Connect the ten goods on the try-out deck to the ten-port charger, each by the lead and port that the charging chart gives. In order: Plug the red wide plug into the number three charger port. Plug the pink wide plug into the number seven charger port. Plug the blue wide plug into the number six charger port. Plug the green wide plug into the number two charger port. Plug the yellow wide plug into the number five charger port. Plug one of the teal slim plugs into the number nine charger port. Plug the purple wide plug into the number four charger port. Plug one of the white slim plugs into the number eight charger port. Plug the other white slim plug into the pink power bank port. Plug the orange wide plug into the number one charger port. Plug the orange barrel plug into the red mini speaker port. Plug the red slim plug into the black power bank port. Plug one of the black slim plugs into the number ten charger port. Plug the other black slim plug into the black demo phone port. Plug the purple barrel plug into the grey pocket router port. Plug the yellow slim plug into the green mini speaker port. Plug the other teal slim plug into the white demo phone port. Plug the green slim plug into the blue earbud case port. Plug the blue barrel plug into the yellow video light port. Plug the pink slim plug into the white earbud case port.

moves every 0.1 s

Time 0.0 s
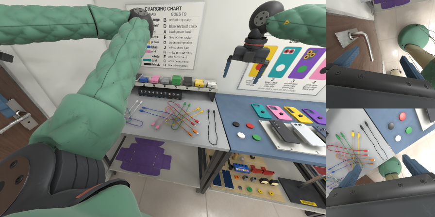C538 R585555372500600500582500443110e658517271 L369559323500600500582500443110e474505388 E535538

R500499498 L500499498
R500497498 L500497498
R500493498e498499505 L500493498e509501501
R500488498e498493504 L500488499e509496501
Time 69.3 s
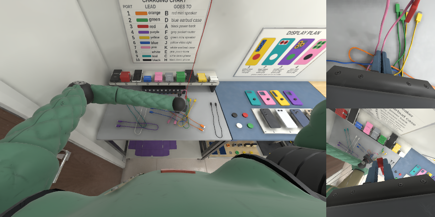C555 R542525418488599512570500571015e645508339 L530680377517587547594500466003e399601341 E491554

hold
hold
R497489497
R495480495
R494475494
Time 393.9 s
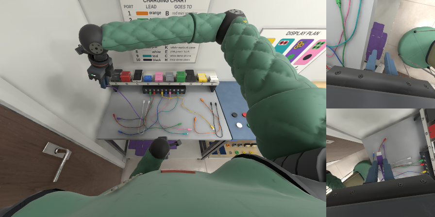C555 R429596352473596505516499599015e565545380 L504678303513594530506530405021e427681198 E491554

R499483502e501492500
R498466506500501500500e499480499
R497452508500503499500
R497445509500506499500
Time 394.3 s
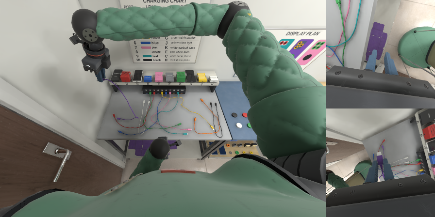C555 R428585354473596506518499598015e564538380 L503678303513594530506530405021e426681197 E491554

R499440510499511498500
R501440509499515497500e494462495
R504441507499517497500e494459493
R507441504499516497500
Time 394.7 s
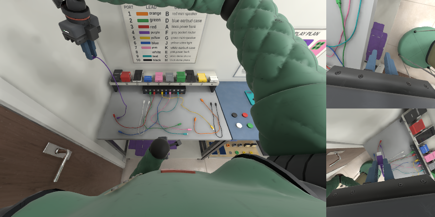C555 R428560358478597509538500593015e562521377 L504679303513594530506530405021e426681197 E491554

R510442501499512498500
R512443500500508498500
R512452500500504499500e505476493
R510461500e505482494
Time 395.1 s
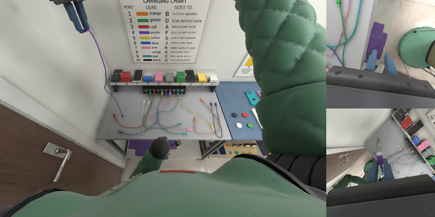C555 R433537359482598511549499587015e563508374 L504679303513594530506530405021e426681197 E491554

R506478499e503492497
R502492499
hold
hold
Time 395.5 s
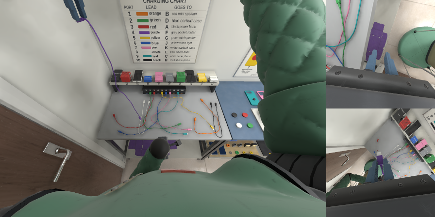C555 R434532359482598511549500587015e564505373 L503678303513594530506530405021e426681198 E491554

R500499498
hold
R508499498500501500500
R517500498500502500500
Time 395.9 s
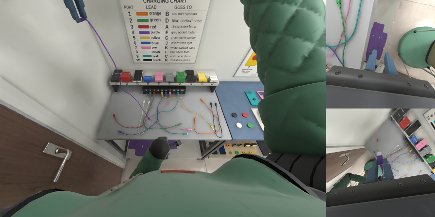C555 R435532359482598511550499587015e566505373 L504678303513594530506530405021e427681197 E491554

R526500498500505500500
R531501497500509500500
R533500497500512499500
R533501497499513499500e528498495
